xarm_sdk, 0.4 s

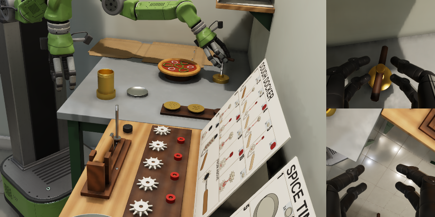R 537 -249 150, 0 0 -100, 92 -38 0, 55, tips 19 -36 147, 18 36 147, -18 36 147, -18 -35 146. L 639 432 90, 64 29 -71, 41 -91 0, 35, tips 18 25 147, 18 -26 146, -18 -26 146, -18 26 146. Base. Camera 1425 -793 605, -59 66 -46, 72 69 6
right.set_servo_cartesian([536.9, -248.7, 150.2, -180.0, 0.0, 67.4])
right.set_gripper_position(374)
right.move_thumb(18.9, -35.7, 147.0)
right.move_index(18.4, 35.7, 146.7)
right.move_middle(-18.4, 35.7, 146.8)
right.move_ring(-18.4, -34.7, 146.1)
left.set_servo_cartesian([639.2, 432.2, 90.2, 179.9, -44.7, 24.4])
left.set_gripper_position(235)
left.move_thumb(18.5, 24.6, 146.6)
left.move_index(18.4, -26.3, 146.1)
left.move_middle(-18.4, -26.2, 146.1)
left.move_ring(-18.4, 26.3, 146.2)
base.move(0.0, 0.0, 0.0)

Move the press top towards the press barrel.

right.set_servo_cartesian([536.0, -248.9, 150.5, -179.9, -0.1, 67.4])
right.set_gripper_position(373)
right.move_index(18.4, 35.3, 146.3)
right.move_middle(-18.4, 35.5, 146.4)
right.move_ring(-18.4, -34.6, 146.0)
left.set_servo_cartesian([649.8, 437.6, 89.6, 180.0, -44.8, 24.3])
left.set_gripper_position(181)
left.move_thumb(18.5, 20.2, 145.6)
left.move_index(18.4, -20.3, 145.1)
left.move_middle(-18.4, -20.2, 145.1)
left.move_ring(-18.4, 20.3, 145.2)
base.move(0.0, 0.1, 0.0)
